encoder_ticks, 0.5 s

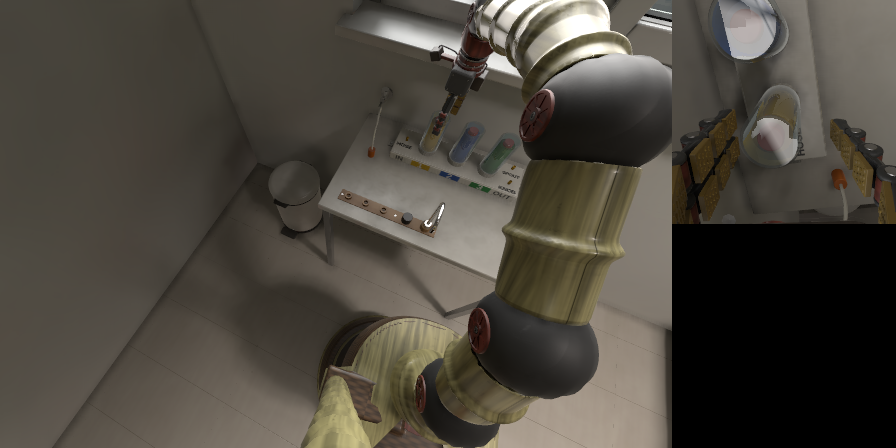R joints -9 22 20 70 -1 64 115, 721 106 908, 6 -1 -100, -96 26 -6, 83. Torso joints 34. Base. Camera 55 211 1503, 40 13 -91, 31 -95 0
1942,2296,2275,2844,2032,2773,3355,83,34,0,0,2048

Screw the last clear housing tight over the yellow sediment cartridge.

1940,2279,2280,2860,2029,2764,3354,80,35,0,0,2049
